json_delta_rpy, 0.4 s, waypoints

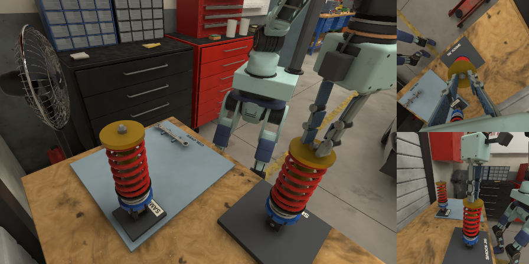R 607 237 320, 0 1 -100, 69 72 0, 29. Base. Camera 993 166 552, -73 -35 -59, -47 88 5

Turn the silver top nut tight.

{"arm": {"position": {"x": 0.8, "y": 1.8, "z": 0.2}, "rotation": {"roll": -0.2, "pitch": -0.5, "yaw": 53.9}}, "base": {"forward": 0.1, "left": 0.1, "turn_left": 0.0}}
